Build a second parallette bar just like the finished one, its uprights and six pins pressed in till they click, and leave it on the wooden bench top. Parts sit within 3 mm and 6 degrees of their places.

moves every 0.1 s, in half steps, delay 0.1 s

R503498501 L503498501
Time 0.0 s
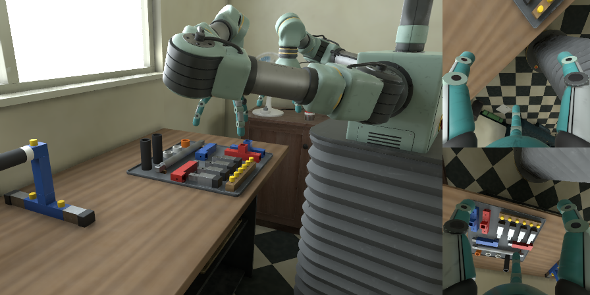C518 R555549525500600500439500421142t500418647i571541647m429541647e595508580 L507550461500600500561500579142t500582647i571459647m429459647e491508395

Le501492502
Le505478497
Le509464492
L504496500e513456490
Le514452492
Le515450491
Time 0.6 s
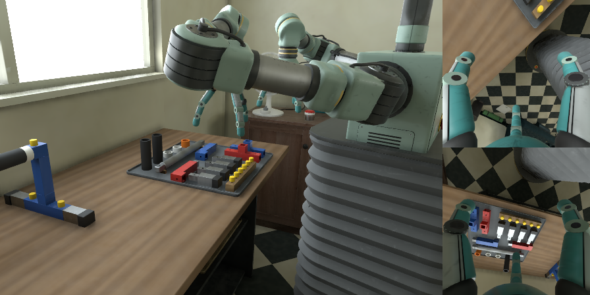C518 R555549526500600500439500421142t500418647i571541647m429541647e595508580 L507550461500600500561500579142t500582647i571459647m429459647e493504394

Le517450493
hold
hold
hold
hold
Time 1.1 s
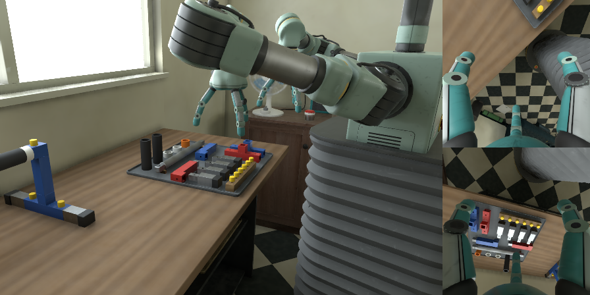C518 R555549526500600500439500421142t500418647i571541647m429541647e595508580 L507550461501600500561500579142t500582647i571459647m429459647e495496392

hold
hold
B503502507
B509506520
B516511537
B522515552
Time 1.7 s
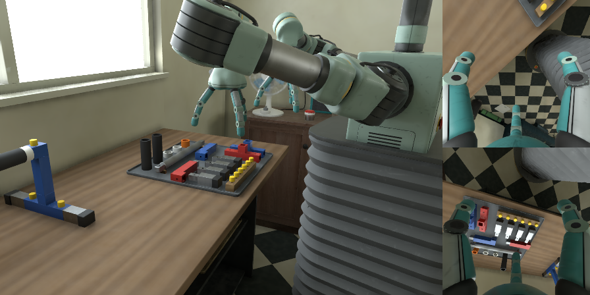C518 R551548524500600500442500418142t500418647i571541647m429541647e590508579 L505549457500600500558500582142t500582647i571459647m429459647e495495389

B527519562
B530521568
B530521570
B528520567
B525518558
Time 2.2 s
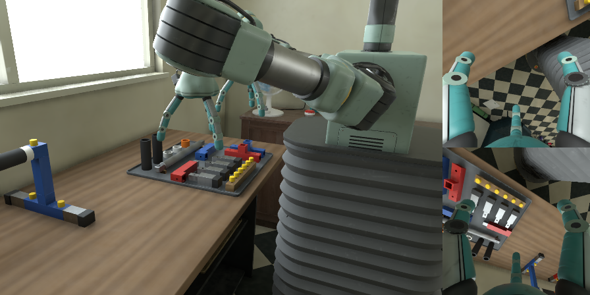C518 R517549505501600500463500407142t500418647i571541647m429541647e547508569 L488550429501600500537500593142t500582647i571459647m429459647e496496363

B519514545
B512509530
B506503513
hold
hold
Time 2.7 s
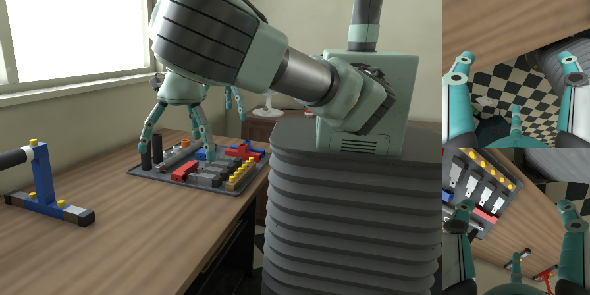C518 R503548492500600501474501403142t500418647i571541647m429541647e520508558 L484550414501600501526499597142t500582647i571459647m429459647e500495346

hold
hold
hold
hold
hold
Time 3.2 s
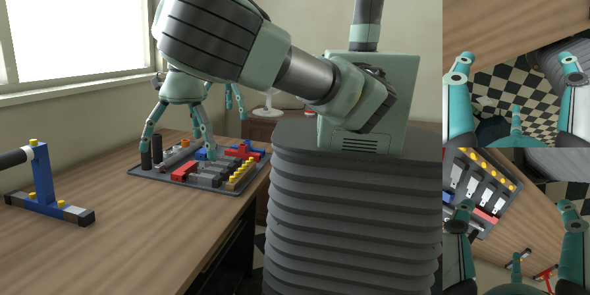C518 R504549493500600500474500403142t500418647i571541647m429541647e520508558 L484550414501600500526500597142t500582647i571459647m429459647e500496346

hold
R509504519500484500500t500504500i497498500m503498500 L507504523500484500500t500496500i496502500m504502500
R511512535500464500500t500512500i490494500m510494500 L509512547500464500500t500488500i489506500m511506500
R518524558500440500500t500512500i490494500m510494500 L513524577500440500500t500488500i490506500m510506500
R523532577498422500500t500509499i491495499m509495499 L517532601500422500500t500491500i491506500m509506500
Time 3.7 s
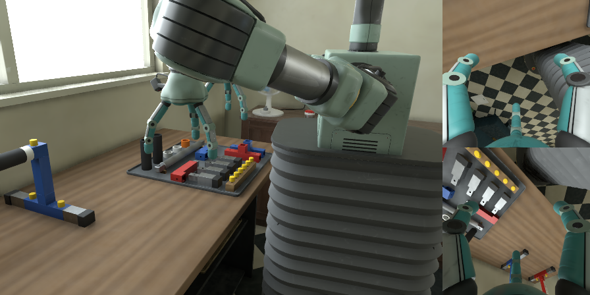C518 R505550495500600500484500401130t500427647i564537647m436537647e522508560 L484551418501600500516500599130t500573647i563463647m437463647e498496348

R527536589498412500500t500506500i491495500m509495500 L521538616500410500500t500494500i491506500m509506500
R530536593500406500500t500505500i490495500m510495500 L522538622500404500500t500495500i490505500m510505500
R530536593500404500500t500505500i490494500m510494500 L524540622500402500500t500495500i490505500m510505500
R530536593500402500500t500507500i490494500m510494500 L521540620500402500500t500493500i490505500m510505500
R529538591500402500500t500508500i490494500m510494500 L523540620500402500500t500492500i490506500m510506500
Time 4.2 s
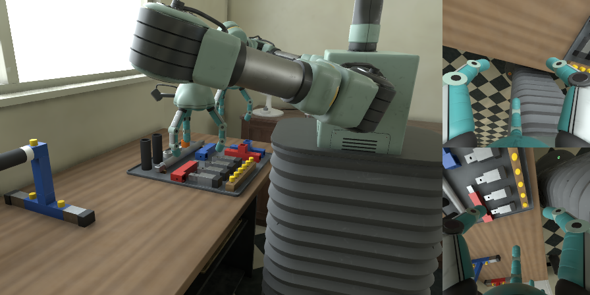C518 R509557513500600500543500410101t500437647i549528647m451528647e534509575 L487559440500600500457501590101t500563647i549472647m451472647e485499368

R527538591500402500500t500508500i490494500m510494500 L522540622500400500500t500492500i490506500m510506500
R527538591500402500500t500508500i490494500m510494500 L522542624500400500500t500492500i490506500m510506500
R527536591500402500500t500508500i496497500m504497500 L522542624500400502500t500492500i496503500m504503500
R529536591500404502500t500509500i495497500m505497500 L520544624502402502500t500491500i496503500m504503500
R529536591500404502500t500511500 L520544624502402502500t500489500
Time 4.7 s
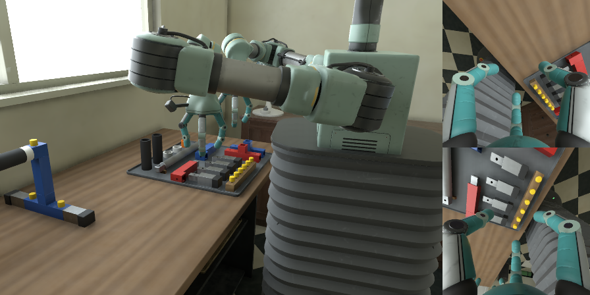C518 R514565531501600500590499455073t500450647i537521647m463521647e552511587 L491567465501600499410501544074t500550647i537479647m463479647e477507394

R529536589500402502500t500504500i493496499m507496499 L520544626502402500500t500497499i493504498m507504498
R527534589500402500500t500514497i480489493m520489493 L521544628500402500500t500486497i480511494m520511494
R527534589502402500500t500503499i498499499m502499499 L521546628500402500500t500496499i496502499m504502499
R527534589502402500500t500501500i506504501m494504501 L521546628500402502500t500499501i506496502m494496502
R527536589502402500500i511506503m489506503 L521548628500402502500
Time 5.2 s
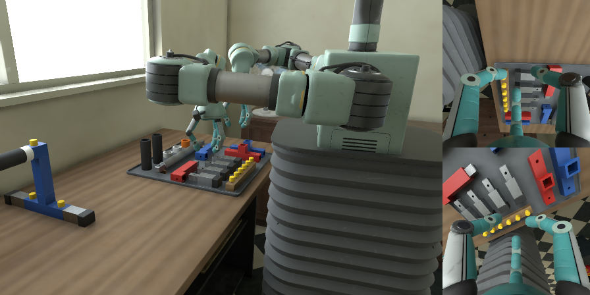C518 R519573549500600500598500519047t500463645i525515644m475515644e570513595 L495577490501600499402501479047t500537645i525486644m475486644e477518420

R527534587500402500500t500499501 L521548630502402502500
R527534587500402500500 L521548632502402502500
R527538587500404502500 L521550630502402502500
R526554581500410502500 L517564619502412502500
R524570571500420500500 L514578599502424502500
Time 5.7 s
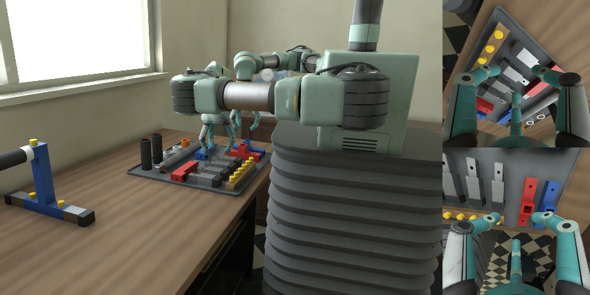C518 R524580567500600500566500575061t500461647i534519646m466519646e586517598 L498587517501600499436500423062t500539647i534480647m466480647e486528445

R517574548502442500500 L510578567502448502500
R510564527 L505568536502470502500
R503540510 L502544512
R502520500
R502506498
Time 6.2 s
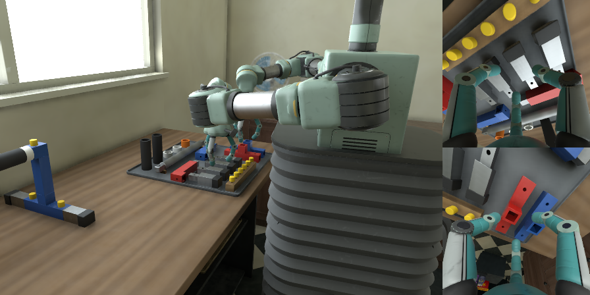C518 R527593575501600500540500592061t500461647i534519646m466519646e591521599 L500600528500600500461500408062t500539647i534480647m466480647e495539457

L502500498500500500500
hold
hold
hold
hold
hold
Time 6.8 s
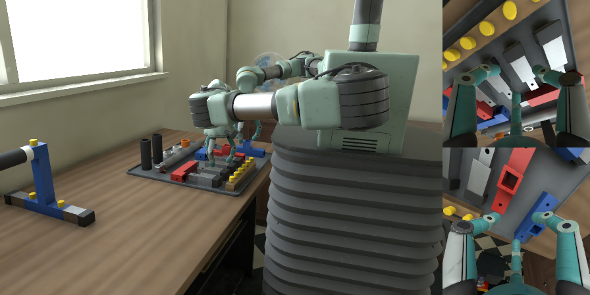C518 R527594575500600500540500592061t500461647i534519646m466519646e592521599 L500601528500600500461500408062t500539647i534480647m466480647e495540457

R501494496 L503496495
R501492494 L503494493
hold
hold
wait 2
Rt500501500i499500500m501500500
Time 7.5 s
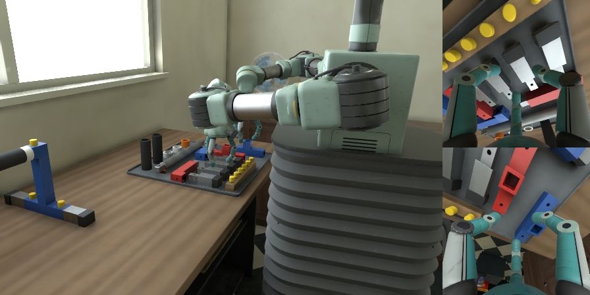C518 R527593575500600500540500592061t500461647i534519646m466519646e591521599 L500600528500600500461500408062t500539647i534480647m466480647e495540457

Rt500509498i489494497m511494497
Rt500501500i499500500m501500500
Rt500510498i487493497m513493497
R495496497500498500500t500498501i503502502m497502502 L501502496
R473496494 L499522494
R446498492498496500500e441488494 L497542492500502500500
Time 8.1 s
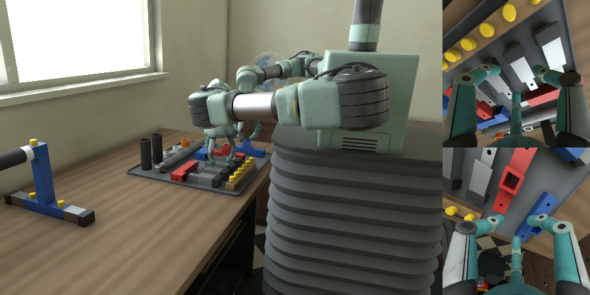C518 R527593575500600500539500592043t500469645i525515645m475515645e591521599 L500600528500600500461500408062t500539647i534480647m466480647e495540457

R420498489498496500500 L497554492
R411504489500496502500 L497550494
R428518490500496502500 L499532496
R454532492
R479542495 L504504497
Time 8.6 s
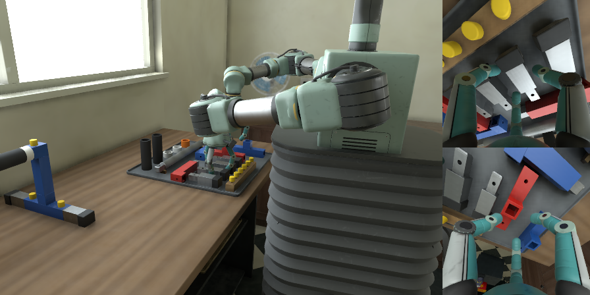C518 R513594573500600500537500593055t500464647i531518647m469518647e578519597 L499609527501600500461500408062t500539647i534480647m466480647e496545456

R493544497
R500546498
R502544498
R502536502
R505526505
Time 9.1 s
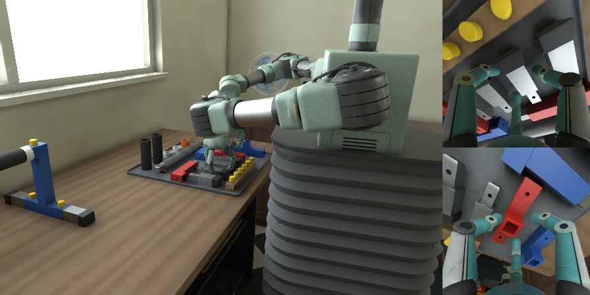C518 R510603573500600499536501593055t500464647i531518647m469518647e574523596 L499610527500600500460500408062t500539647i534480647m466480647e496546456

R508516511
R508512513
R505516509
R505520503 L502496498
hold
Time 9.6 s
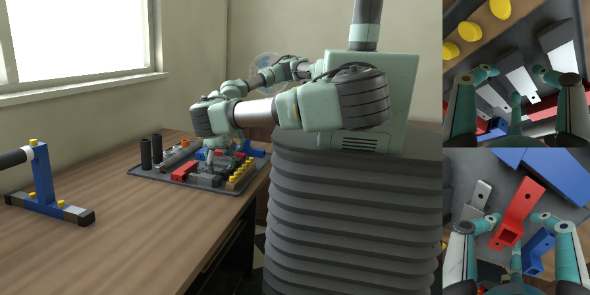C518 R511608575500600499536501593056t500464647i531518647m469518647e574525596 L499610527501600500460500408062t500539647i534480647m466480647e496546456

R502508498
hold
hold
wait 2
Ri498499500m502499500 Lt500498500i498501500m502501500
Ri491494500m509494500 Lt500489500i491505500m509505500
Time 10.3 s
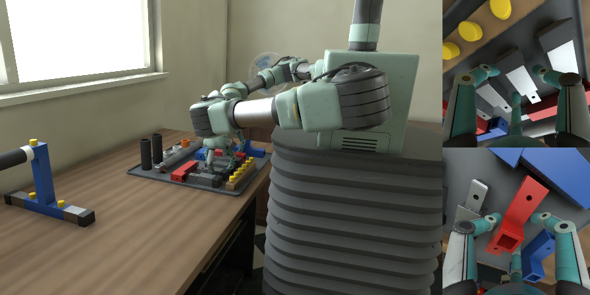C518 R511610575500600500536501593056t500463647i531518647m469518647e574526596 L499610527501600500460500408062t500539647i534480647m466480647e496546456

Rt500502499i493496499m507496499 Lt500487500i489506500m511506500
Rt500511497i488493495m512493495 Lt500487500i489507500m511506500
Rt500523492i477487487m523487487 Lt500493497i490507496m509506496
Rt500532485i468482477m532482477 Lt500480490i477515486m522514486
Rt500531485i475482481m525482481 Lt500470482i469520475m533522474
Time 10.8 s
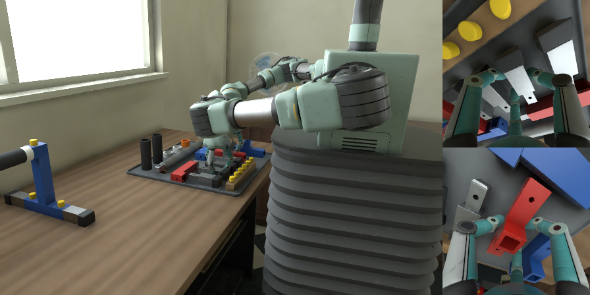C518 R511610575500600500536501593027t500469645i513512641m487512641e574526596 L499610527501600500460500408037t500530647i519487645m479485646e496546456

Rt500536482i484480487m516481487 Lt500468482i474519479m527520479
Rt500537481i488480489m512480489 Lt500464480i482522485m517520487
R502494498t500536481i488479488m512479488 L501494496i488522488m511521490
R502492498t500534483i488478487m512478487 Lt500466482i488524488m511522490
R502484498 L502486498
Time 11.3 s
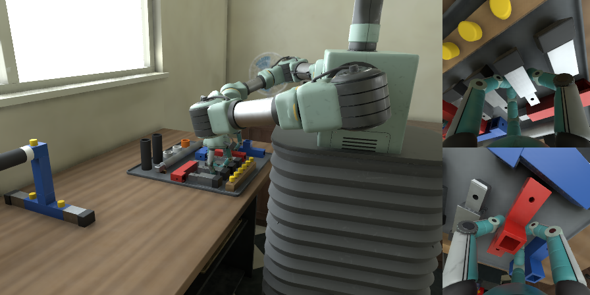C518 R511610575500600500536501593021t500470645i506512640m494512640e574526596 L499610527501600500460500408022t500528646i506487640m494487639e496546456

R502474498t500535482i490477487m511477487 L502478498t500465481i489525486m510523488
R501444496 L502448498i490525486m509523489
R501410494i491477488m509477488 L501414496t500466482i491525487m507523490
R496392472500508500500 L497394480500506502500i492525488m506523491
R488394445500520500500t500536480i492476488m508476488 L490396457500514502500i493525488m505523491
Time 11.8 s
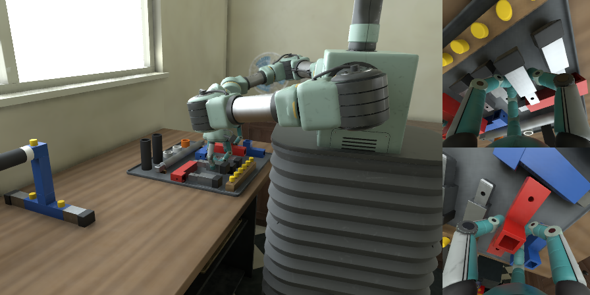C518 R511602575500600500536501593021t500469646i506511640m494511640e575524597 L499602527500600500460500408022t500529646i506488641m494488640e495542456

R481424408500534500500i493476489m507476489 L477424425500526502500i494525489m504523492e450456432
R473454381500544500500e426484478 L464456394500536500500t500466482i495525489m503522492e442480407
R468480361500550500500i495476489m506475489e405494469 L457482373500544500500i496525490m502522493e439492384
R467490353500552500500 L454494361500548500500i497526490m501522493
R468496349500554500500i496475490m504475489 L455498357500550502500i498526490m500523493
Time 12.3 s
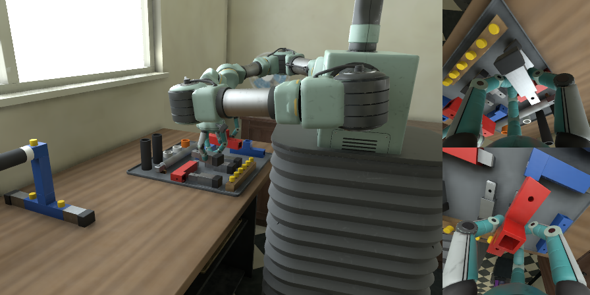C518 R506590556499600500558500581021t500469646i506511640m494511640e567519594 L493591510499600501443500418022t500529646i506488641m494488641e485534443

R470496349500556500500 L455500357500550502500i499526491m499523494
R470496349500556502500i497475490m503474490 L455500357500550502500
R468498349500556502500 L455502355498550502500
R468498349498556502500t500537479i498474490m502474490 L455502355498550502500t500465481m498524494
R466498349498556502500t500535482i481482481m519482481 L455502355498550502500
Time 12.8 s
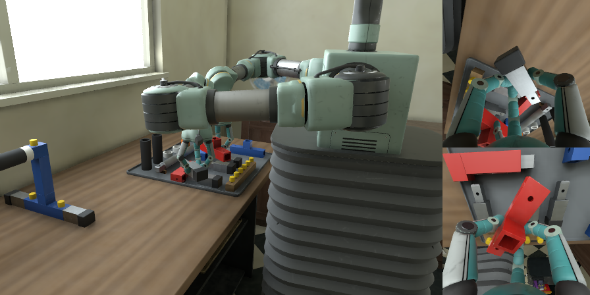C518 R499590527499600501584500555021t500469646i506510641m494510641e544521583 L484591483498600502418499442022t500530646i506489641m494488641e476531415

R468496349498556502500 L455500355498550500500
R468496349498556502500 L453500357500550502500
R468496349498556502500 L455500357498550502500
R468498349498554502500 L455502357498550502500
R468498349498554502500 L455500357498550502500t500464480m498524494
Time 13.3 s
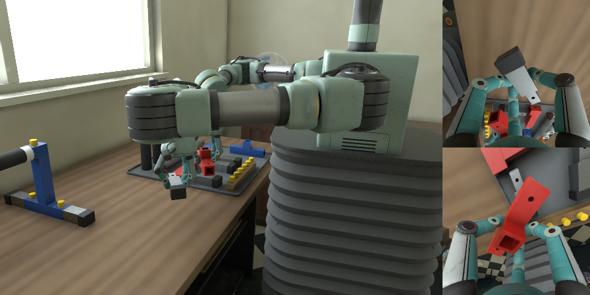C518 R492591498498600501598501520021t500470646i506511640m494511640e523526564 L474592455497600502404498473022t500530646i506489641m493489641e477527386

R468498349498554502500 L455500357498550502500
R468496351498556502500 L455500357498550502500
R468496351498556502500 L457500359498550502500
R469498353498556502500 L455500359498550502500
R469502357498554502500 L457500359498550502500
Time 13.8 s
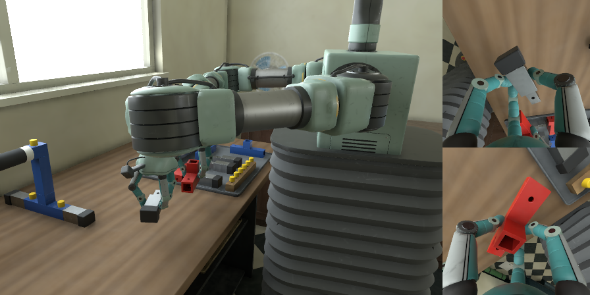C518 R485591468498600501598502482021t500470646i506511640m494511640e509530537 L464593426497600502400497507022t500530646i506489641m493489641e485523361

R474526374498546502500 L456500361499550504500i500526492m497524494
R480556402498536502500 L456500363499550504500
R489582437498524502500 L463500382497544505500
R495596468 L470498407496534503500
R500586488 L483498442498522502500t500467484i484516484m517516484
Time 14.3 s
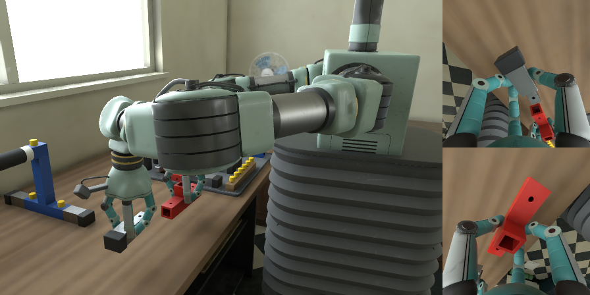C518 R480600447498600501590503457021t500470646i506511640m494511640e505537514 L456594400496600503408495538021t500531646i506489641m493489641e497521343

R502566500500502502500
R504538501 Lt500468485i485516485m516516485
R504518501 L501496496i486517486m514517486
hold
Li487517486
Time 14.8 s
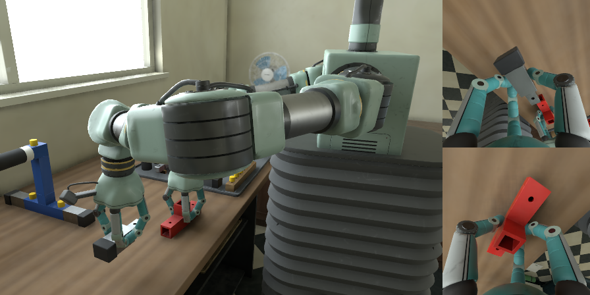C518 R480611446497600501589503455021t500470646i506511640m494511640e506546511 L454594394496600503411495545022t500529646i505488641m494488641e500521339

L502496502
hold
Li486518486m514518486
hold
hold
L505496505
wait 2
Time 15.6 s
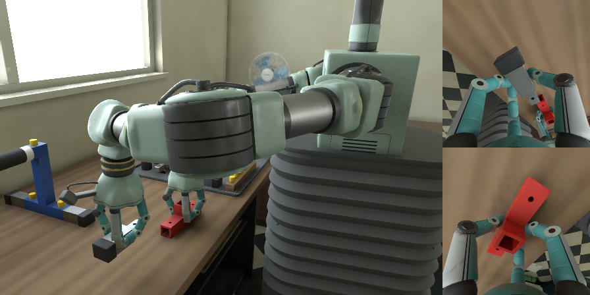C518 R480611446497600501589503455021t500470646i506511640m494511640e506546511 L454594394496600503411495545022t500529646i506488640m494488640e500521339

L503496504
hold
Lt500468484i485518485
hold
R502500500t500528487i484486486m516487486
R502498500t500511497i494494496m506494496
R502496498t500499500i501500500m499500500
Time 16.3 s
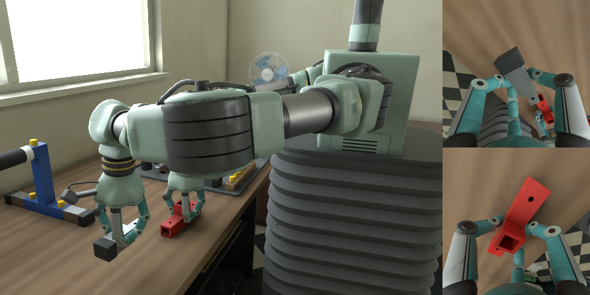C518 R480611446497600501589503455021t500470646i506512640m494512640e506546511 L454594395496600503411495545022t500529646i506488640m494488640e500521340

Rt500498500i502501500m498501500
Rt500497499i502501500m497501500
R500496500t500497499i503501500m497501500
R500492502t500489500i520508504m479508504
R502472502t500491501i522507505m478507505
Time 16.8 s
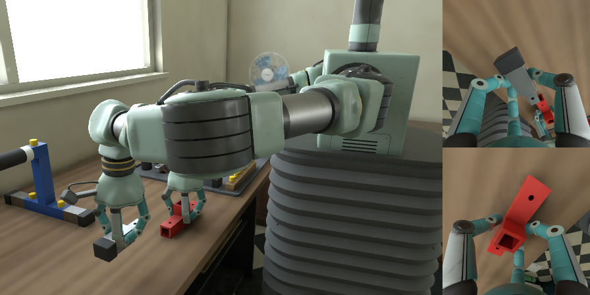C518 R480611446497600501589503455030t500464645i510513641m490513641e506546511 L454594395496600503411495545022t500529646i506488640m494488640e500521340

R505446503t500496501i519505504m481505504e494476503
R508418511500506500500t500503500i511502502m490502502
R512402527498512500500t500504500m495501501
R520414558498528500500m497500501
R528442593498542498500i502500501 Lm513519486
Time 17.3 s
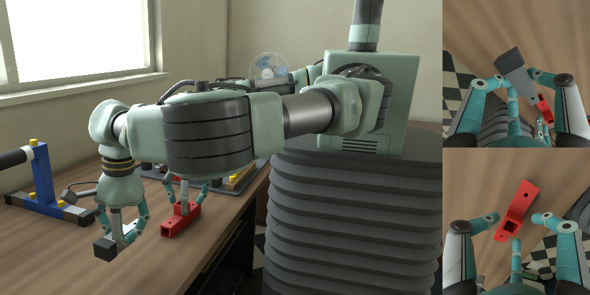C518 R480599447497600501588503452061t500460646i533520646m468520646e505540513 L454594395496600503411495545022t500529646i506488640m494488640e500521340

R536470620498556498500
R538486638498564498500
R539492644498568498500
R539496646500570498500
R541496646500570498500
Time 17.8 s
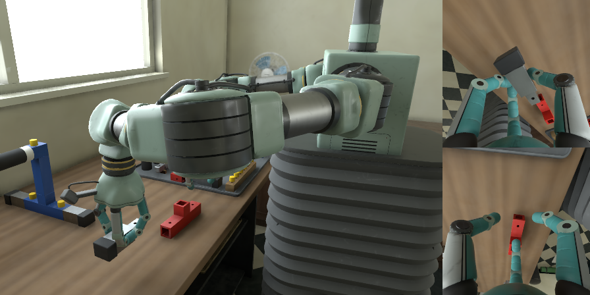C518 R487594471497600500563502422062t500461646i534520647m466519647e509539535 L454594395496600503411495545022t500529646i506488640m494488640e500521340

R541498646500568498500
R542496648500568498500
R542498648500568498500e588522617
R540496648500570498500
R539496646500570498500
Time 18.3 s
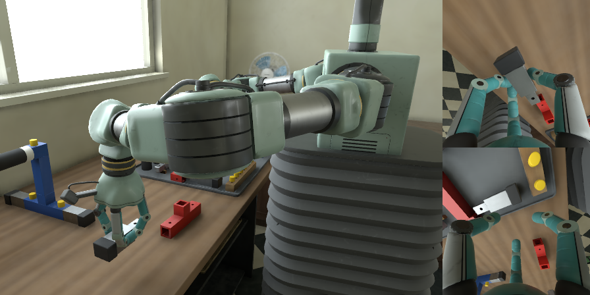C518 R494594500499600500521501402062t500461646i534520647m466519647e523543560 L454594395496600503411495545022t500529646i506488640m494488640e500521339

R539496646500568498500
R541498646500568498500
R538508636500564500500
R536522622500558500500
R525536589500542500500
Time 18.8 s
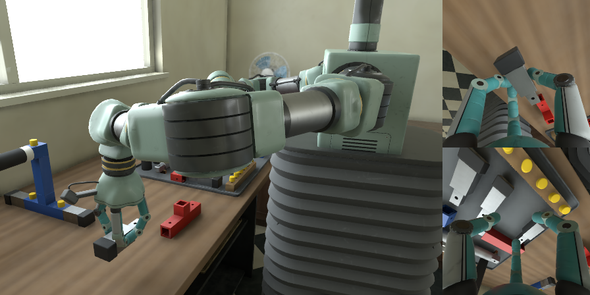C518 R501594528500600500475500403062t500461646i534520647m466519647e544545580 L454594395496600503411495545022t500529646i506488640m494488640e500521339

R516544554
R508536525
Lt500467483i486519486m513520486
hold
hold
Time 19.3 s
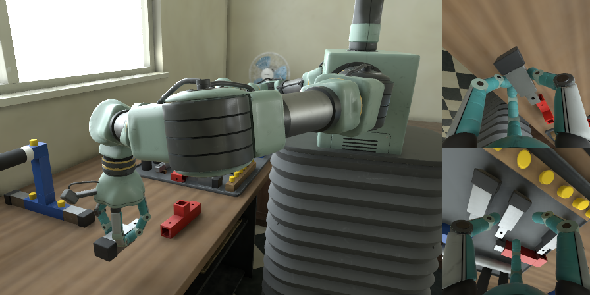C518 R504601537500600500461500408062t500461646i534520647m466519647e555548585 L454594395496600503411495545022t500529646i506488640m494488640e500521340

hold
hold
hold
R502500502
R503500504
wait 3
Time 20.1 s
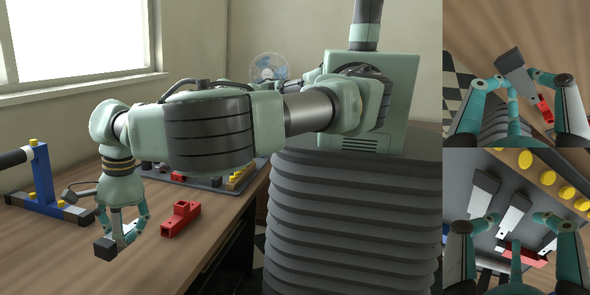C518 R504601537500600500461500408062t500461646i534520647m466519647e555549585 L454594395496600503411495545022t500529646i506488640m494488640e500521340

hold
R502518502
R500536502
R500550502
R500548502
R502534502500500500500
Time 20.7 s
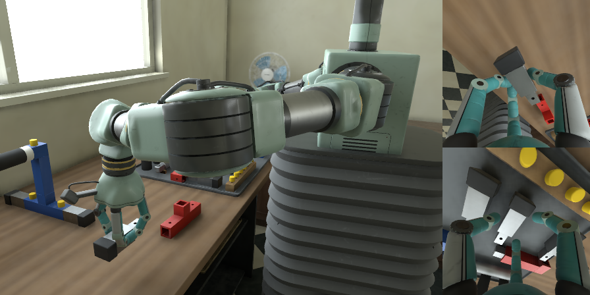C518 R504607538500600500461500408062t500461646i534520647m466519647e556551585 L454594395496600503411495545022t500529646i506488640m494488640e500521340

Lm512521487
hold
hold
hold
Rt500503501i496498500m504498500
Rt500511500i489494500m510494500
